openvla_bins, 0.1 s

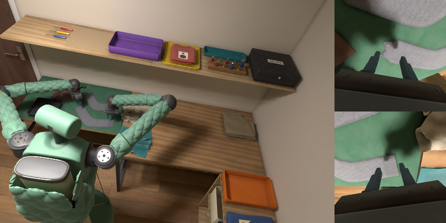R -482 50 1893, -22 66 72, 97 10 20, 46. L -785 -77 1947, -11 71 69, 66 58 -49, 52. Base. Camera 1547, 15 -67 -73

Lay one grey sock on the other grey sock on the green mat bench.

126 135 131 128 129 129 107 127 132 133 128 131 131 122 128 128 128
